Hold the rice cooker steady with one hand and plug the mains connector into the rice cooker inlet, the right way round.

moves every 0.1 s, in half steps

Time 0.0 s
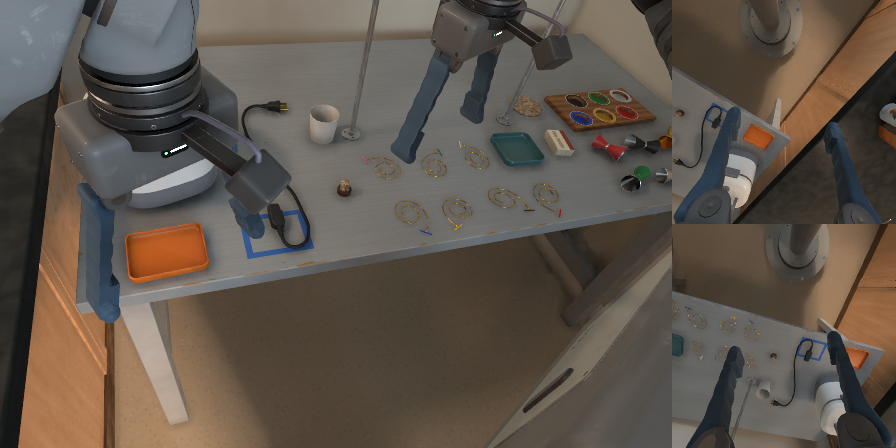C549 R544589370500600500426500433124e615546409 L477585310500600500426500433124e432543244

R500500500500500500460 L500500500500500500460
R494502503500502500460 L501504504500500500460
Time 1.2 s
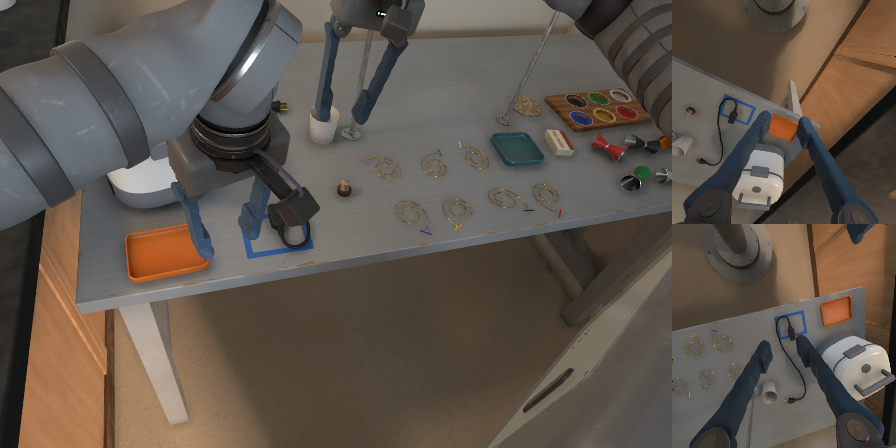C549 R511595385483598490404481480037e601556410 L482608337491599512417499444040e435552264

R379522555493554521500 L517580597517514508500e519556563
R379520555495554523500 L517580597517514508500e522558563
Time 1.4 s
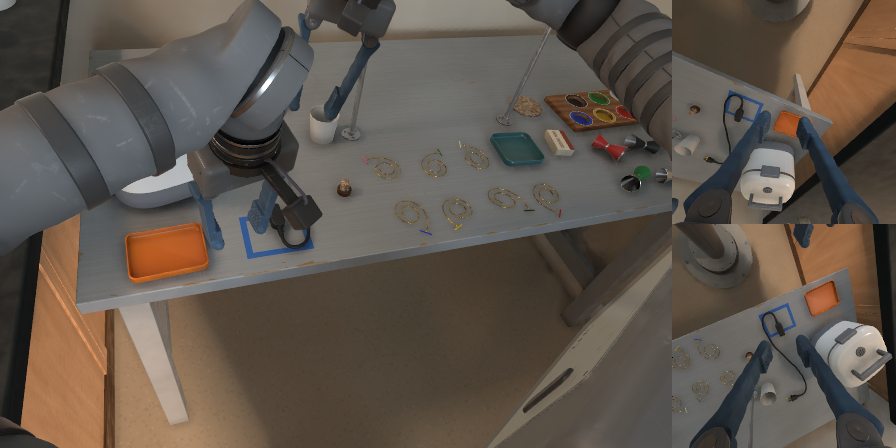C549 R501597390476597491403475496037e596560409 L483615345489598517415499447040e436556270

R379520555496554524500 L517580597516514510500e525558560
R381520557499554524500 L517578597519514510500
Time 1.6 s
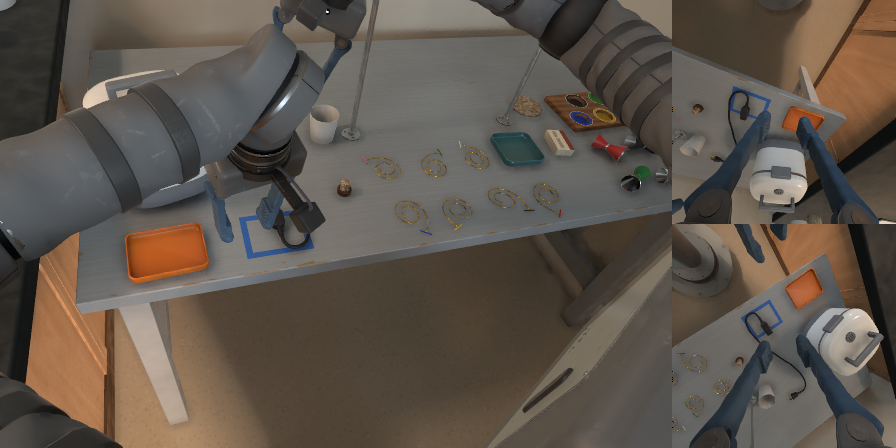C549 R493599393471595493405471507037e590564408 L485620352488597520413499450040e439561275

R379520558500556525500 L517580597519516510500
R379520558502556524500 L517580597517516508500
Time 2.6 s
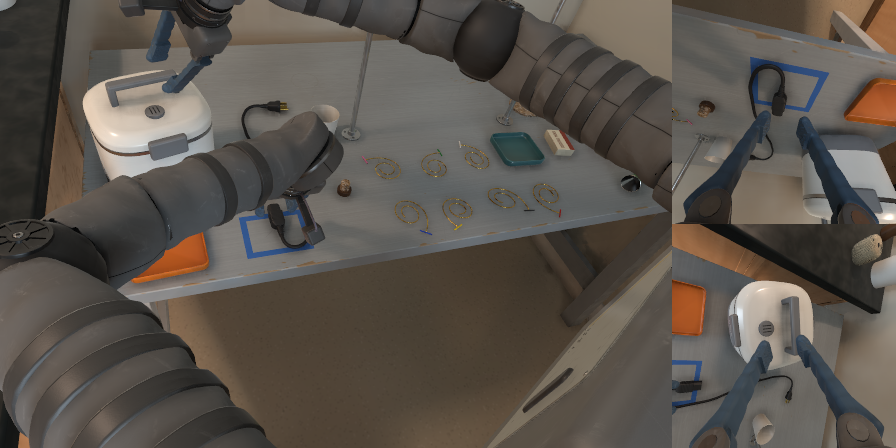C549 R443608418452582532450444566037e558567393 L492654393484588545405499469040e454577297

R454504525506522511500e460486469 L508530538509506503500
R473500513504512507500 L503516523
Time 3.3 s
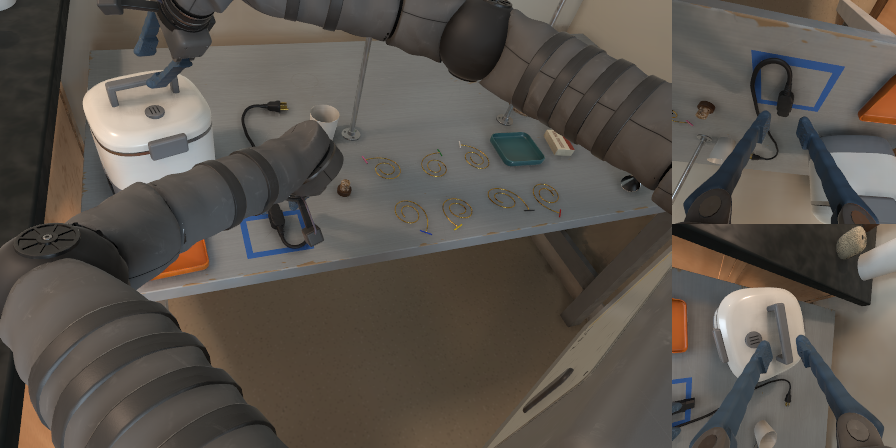C549 R438608420452579537457441568037e553565389 L493657397484587547404499471040e457580299

R496508504 L500504500
R490514507 L500510500
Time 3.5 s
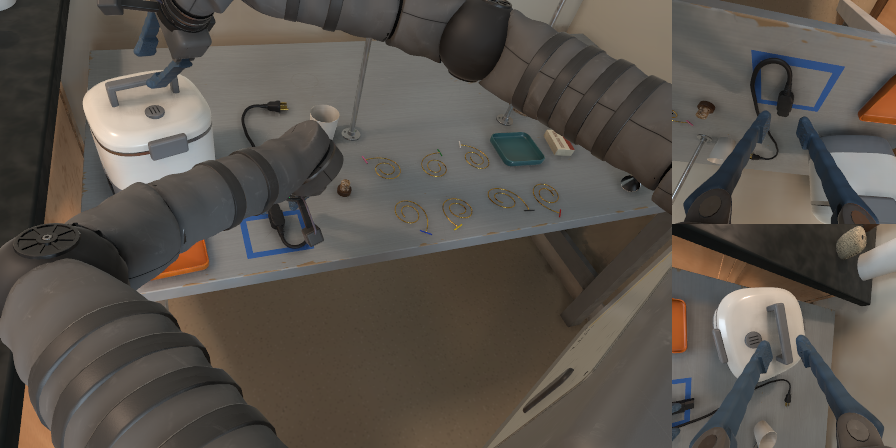C549 R438608420452579538457441568037e553565389 L493657397484587548404499471040e457580299

R483526512 L500518500
R476536516 L501526501
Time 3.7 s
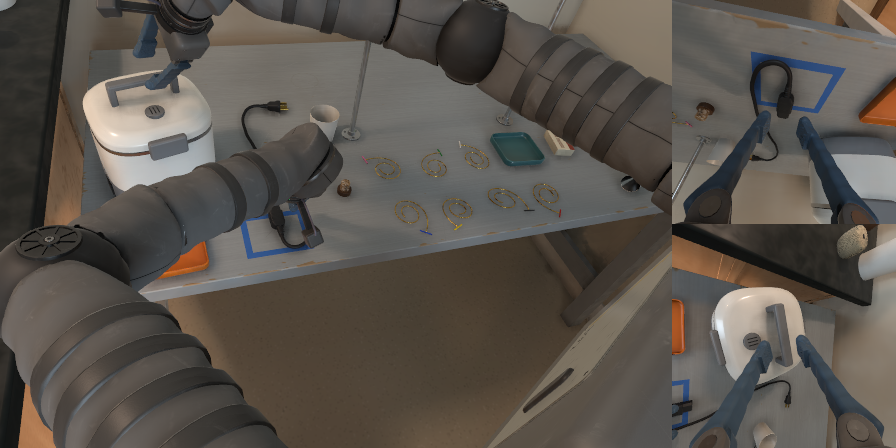C549 R437609421452579538457441568037e551566388 L493658397485587547404499471040e457581299

R473544519 L500532503
R473546522 L500536503
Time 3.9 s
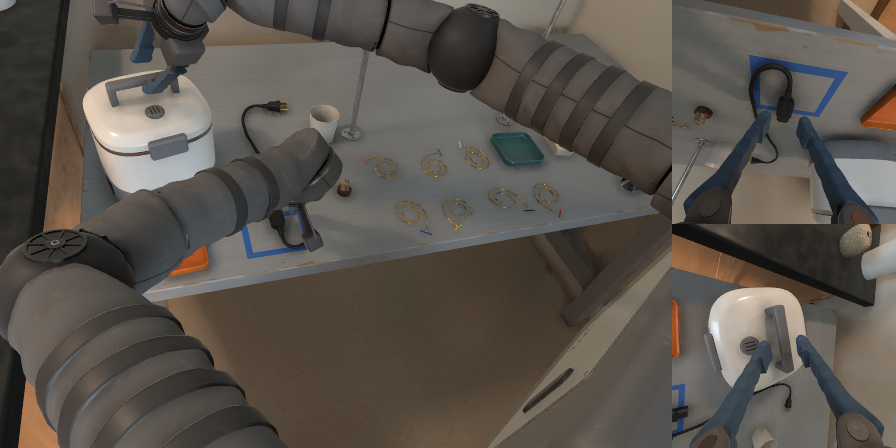C549 R435614423452579537457441568037e548568385 L493661397484587547404499471040e458583299

R478538517 L500536500
R483528512 L500534500
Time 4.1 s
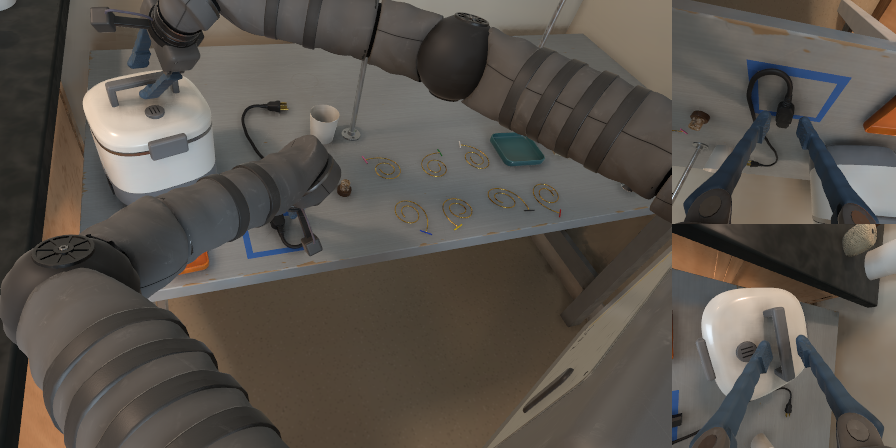C549 R433618425452579537457441568037e546569382 L493664397484587547404499471040e459584299

R490514507 L500526500
L501518501
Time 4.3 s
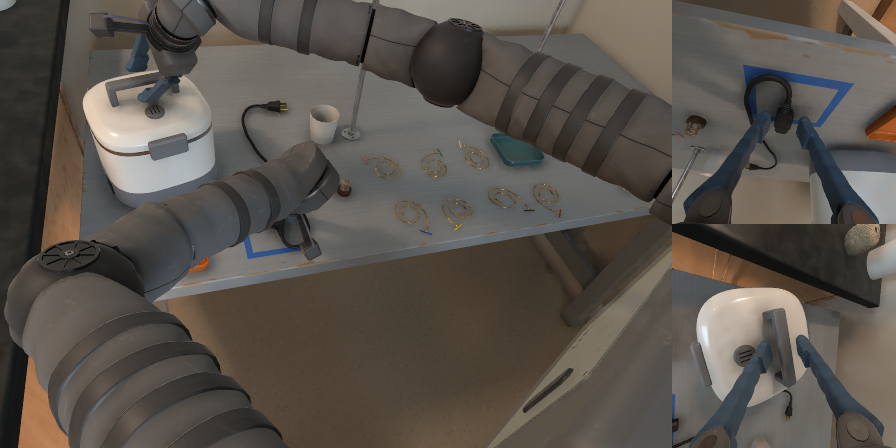C549 R432619425452579537457441568037e544570381 L492666398484587547404499471040e459586299

L501510501
hold
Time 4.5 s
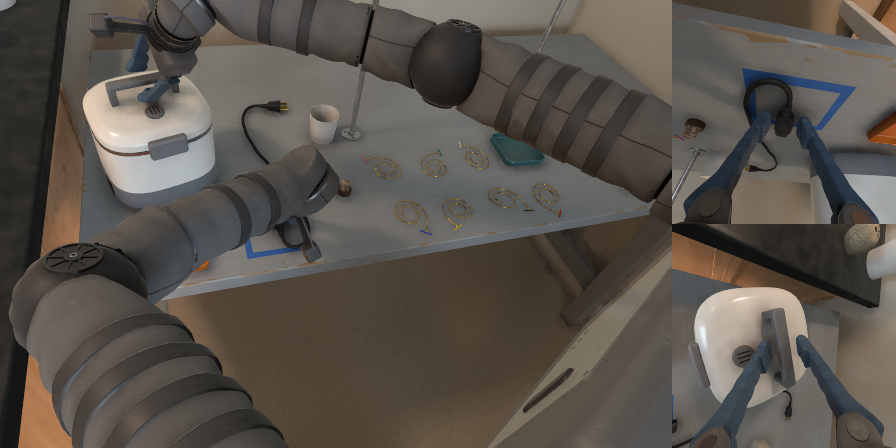C549 R431619426452579537457441568037e544570380 L493668398485587547404499471040e460587299

hold
hold
R500500500500500500463 L500500500501500499460
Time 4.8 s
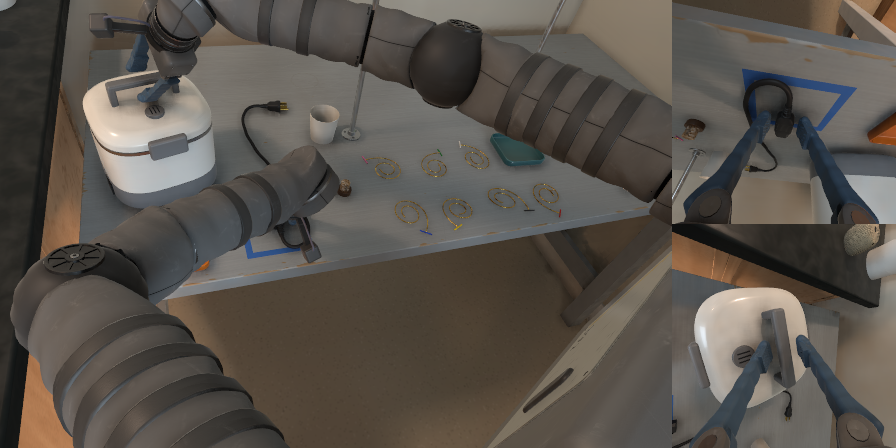C549 R431619425452579538457441568037e544570381 L493668398484587548404499471040e460587300

hold
hold
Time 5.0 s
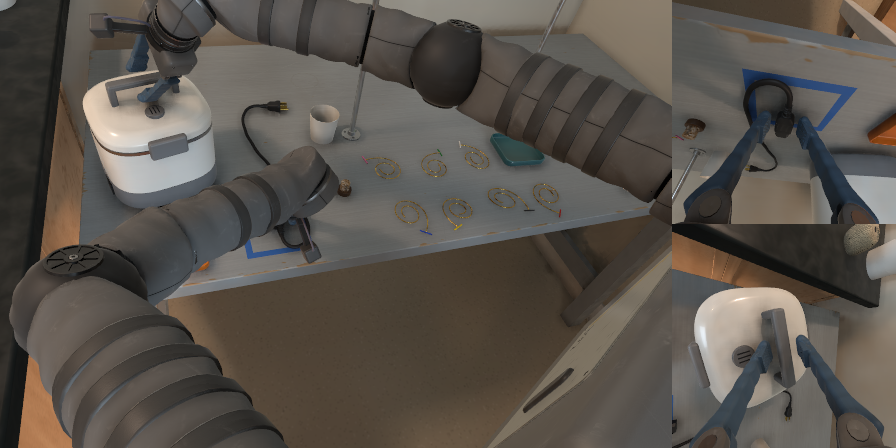C549 R431619426452579538457441568037e544570381 L493668398485586548404499471033e459587299

hold
hold
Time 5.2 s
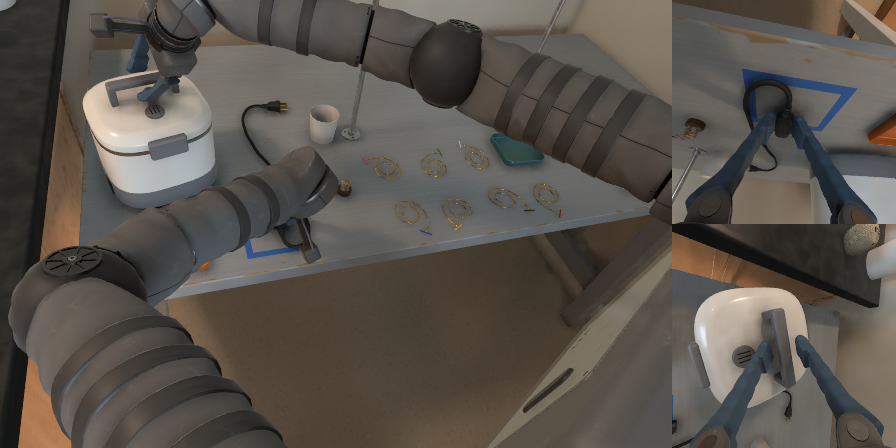C549 R431619425452579538457441568026e544570381 L493668398485586548404500471024e459587299

hold
hold
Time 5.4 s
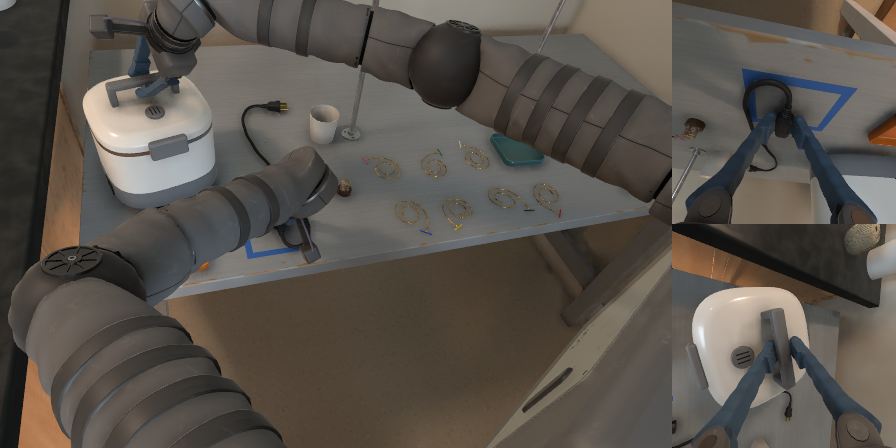C549 R431620426452579538457441568018e544570380 L493668398485586548404500471024e459587299

hold
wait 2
R501494499 L500496500
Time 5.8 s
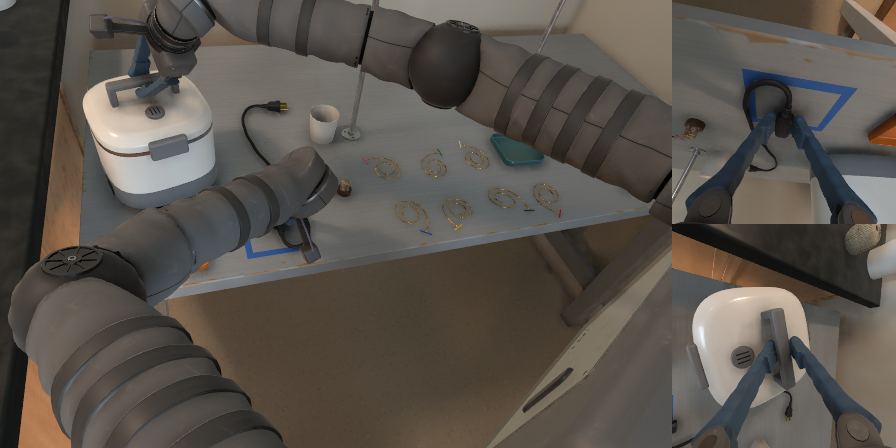C549 R431620426452579537457441568017e544570380 L493668398485586548404500471024e459587299

R501490499500496500500 L500490500
R508488497500488500500 L500482500
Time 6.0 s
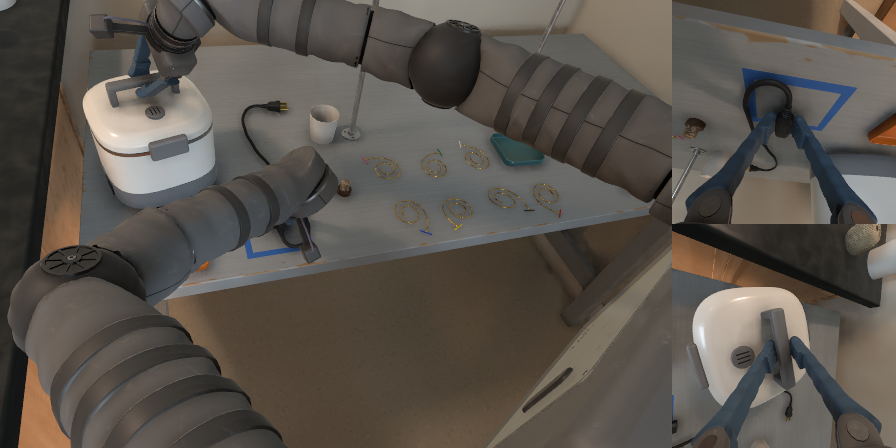C549 R431620425452579537456441568017e544570380 L493667398485586548404500471024e459587299

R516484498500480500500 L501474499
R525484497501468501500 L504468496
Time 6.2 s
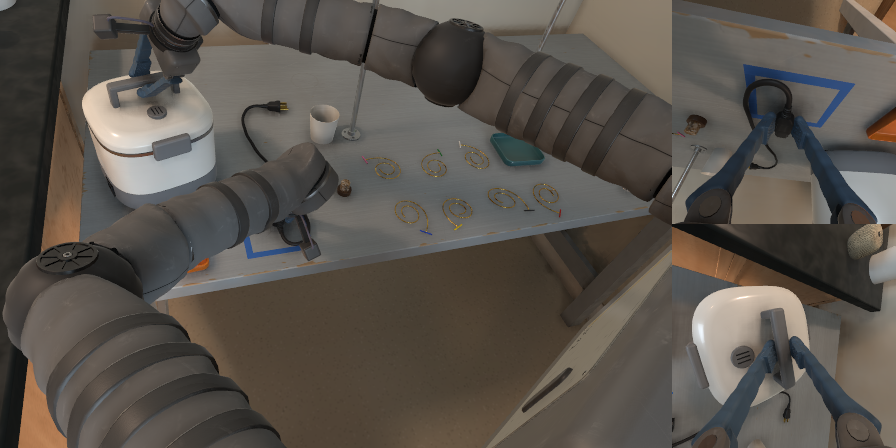C549 R432619425450580535453442566017e546570383 L493665398485586548404500471024e459585299

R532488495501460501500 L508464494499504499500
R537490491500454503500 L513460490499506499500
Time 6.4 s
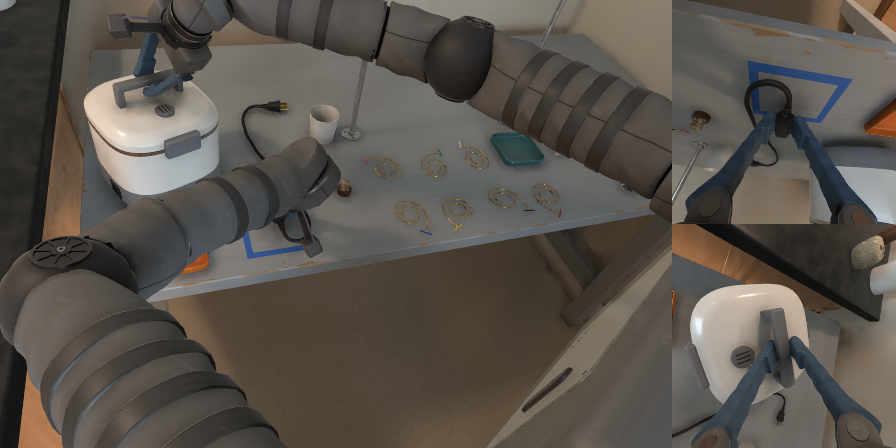C549 R435619425447579530446441560017e551571387 L493663397485586548404500471024e458584299

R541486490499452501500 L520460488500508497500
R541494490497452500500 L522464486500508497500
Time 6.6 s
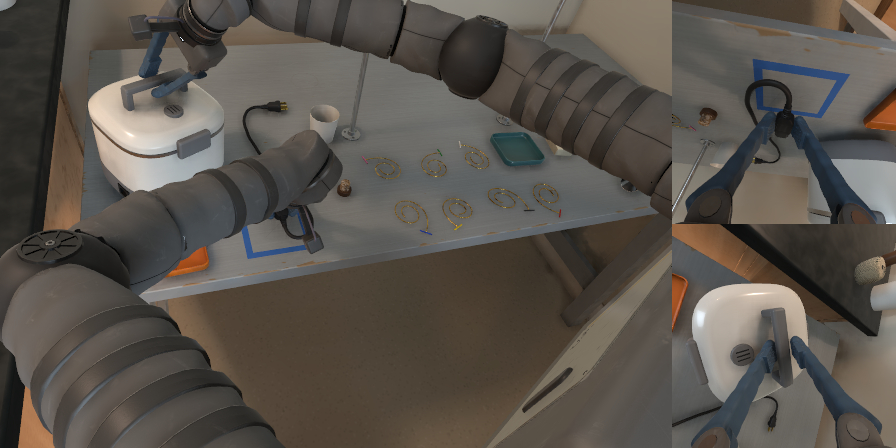C549 R437618424442579522439441552021e557572392 L494659396487587548404500474024e457581299

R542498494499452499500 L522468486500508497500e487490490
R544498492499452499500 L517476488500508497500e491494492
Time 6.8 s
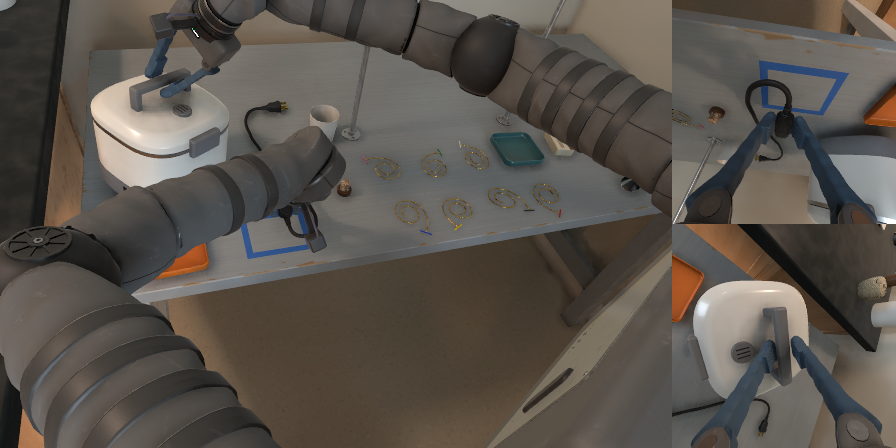C549 R440617423440579516434441545022e561573394 L496657395488587549403501475024e456580298

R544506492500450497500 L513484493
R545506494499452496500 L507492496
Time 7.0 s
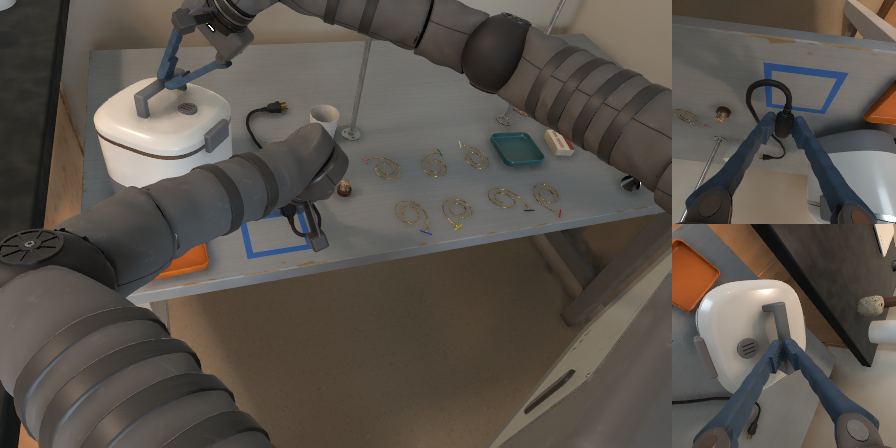C549 R445615422438579505427440532000e565573397 L498654394490587549402502478024e455580297

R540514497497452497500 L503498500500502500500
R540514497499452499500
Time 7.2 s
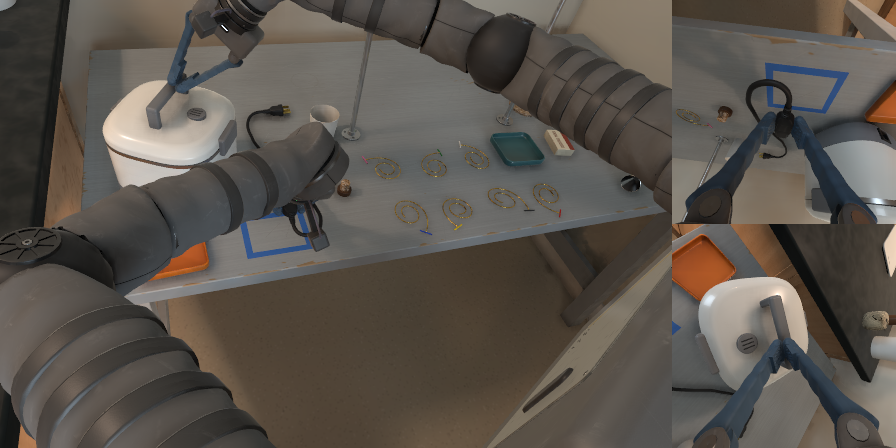C549 R448616422439579497423441522000e567573398 L498654394491587549402502478024e455579297

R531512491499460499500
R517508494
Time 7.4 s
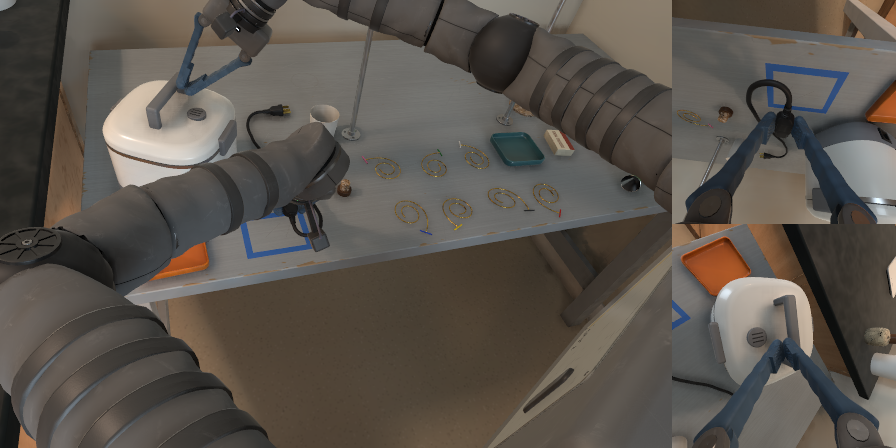C549 R450617422439579490421441514000e568574398 L498654394491587549402502479024e455579297

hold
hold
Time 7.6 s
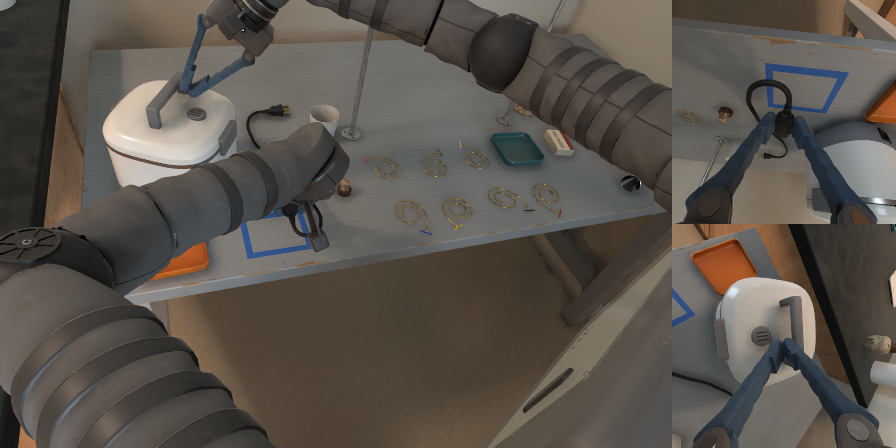C549 R451618421440579486420441508000e567573398 L498654394491587549402502479024e455579297

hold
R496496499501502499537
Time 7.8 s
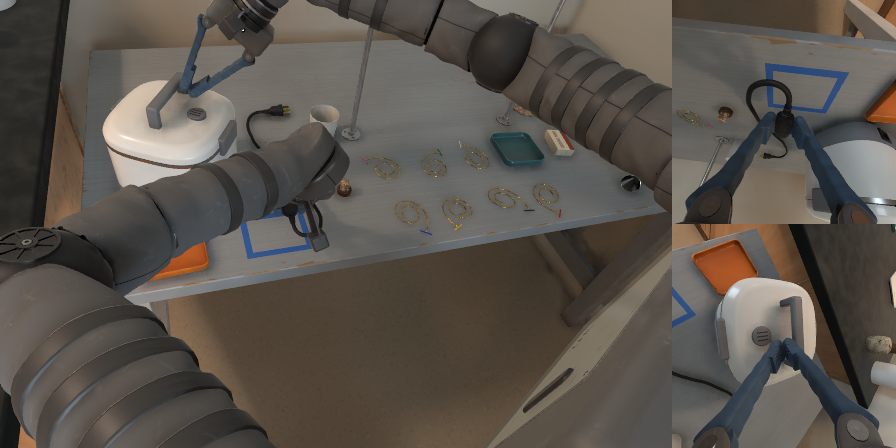C549 R452618421440579486420441508000e567573398 L498654394491587549402502479024e455579297

R493492496503506494500
R486486492506514489500
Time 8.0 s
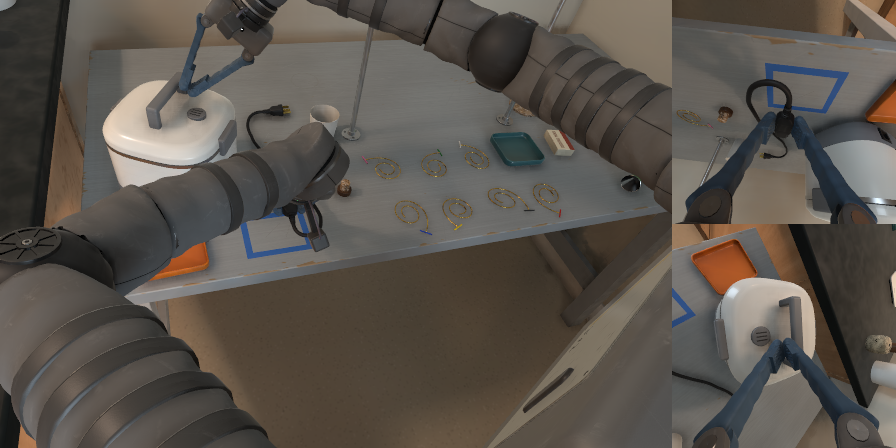C549 R451617421441580487419442509000e567573398 L498654394491587549402502479024e455579297

R480484489505518483500
R476482488508522480500
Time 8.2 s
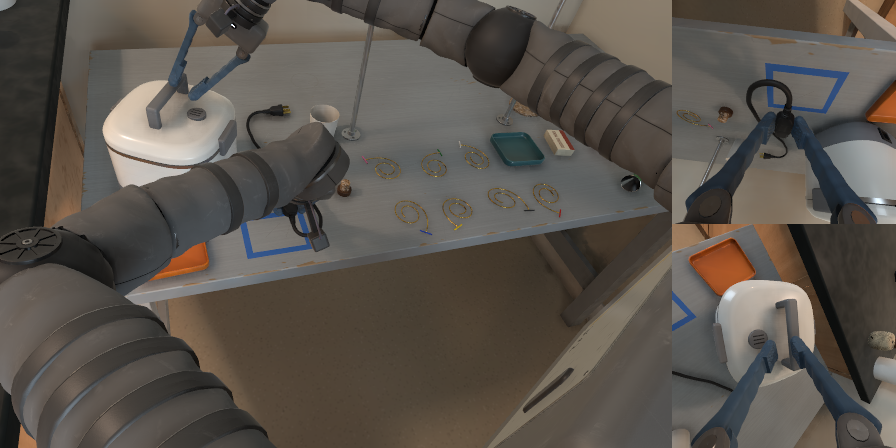C549 R450616420444582491417445512034e564570397 L498654394491587549402501479024e455579297

R474486489508522480500
R474500492507516484500
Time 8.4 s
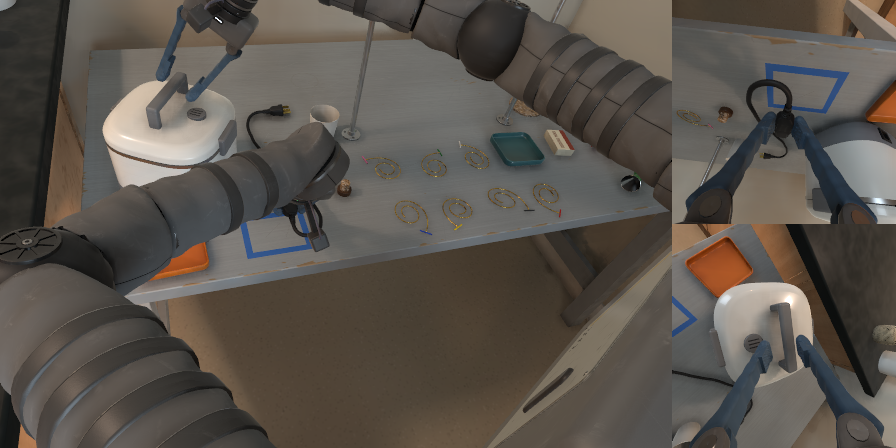C549 R447614419449586496415450516037e560566394 L498654394491587549402501479024e455579297

R477516495504510490500
R479530499
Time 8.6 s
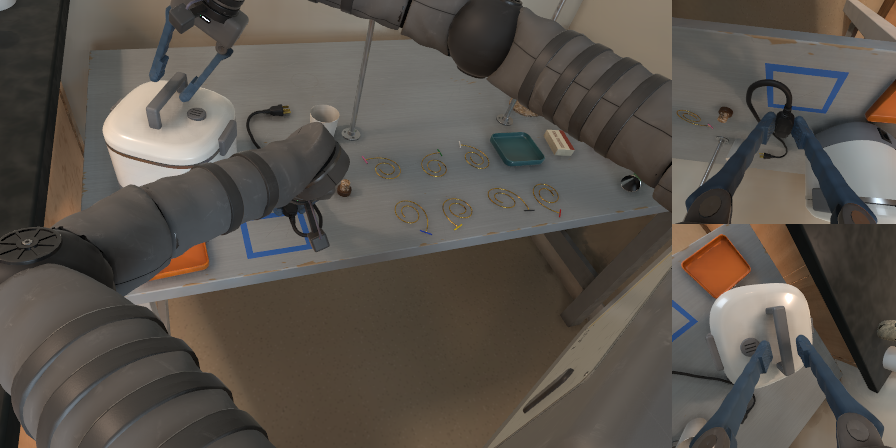C549 R446615418451587499414452518037e555565391 L498654394491587549402501479024e455579297

R479532499
R484528499
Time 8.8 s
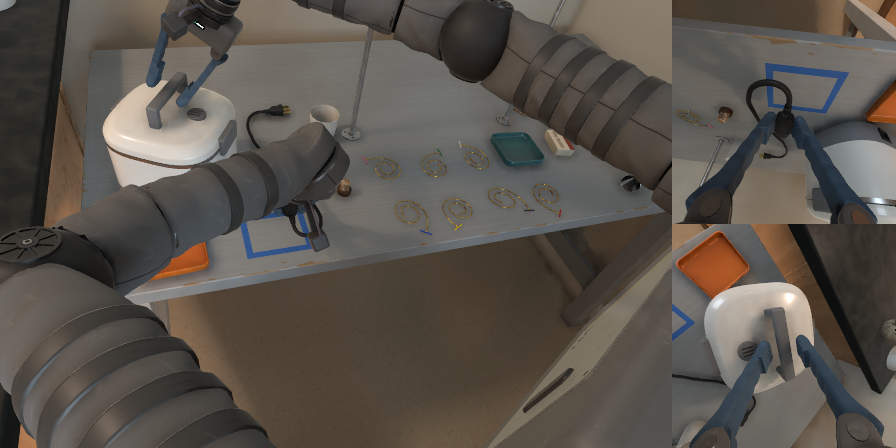C549 R444618418452588500414453519037e553566389 L498654394491587549402501479024e455579297

R489520500
R494510500
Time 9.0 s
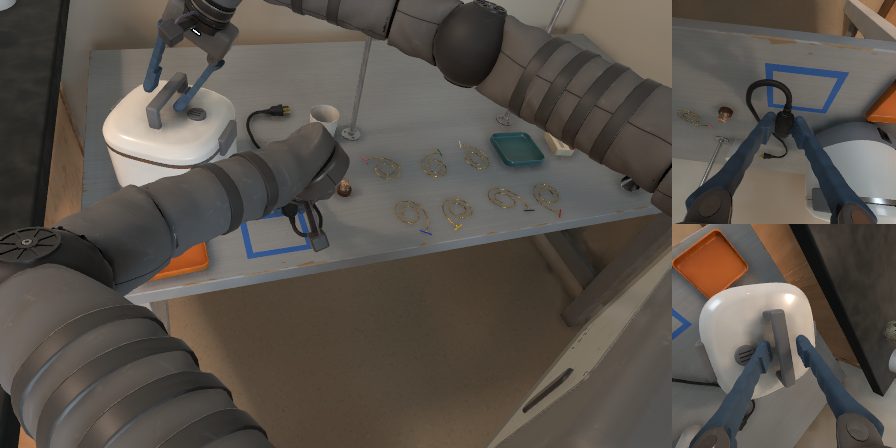C549 R442620418452588500414453519037e551567388 L498654394491587549402501479024e455579297

hold
hold
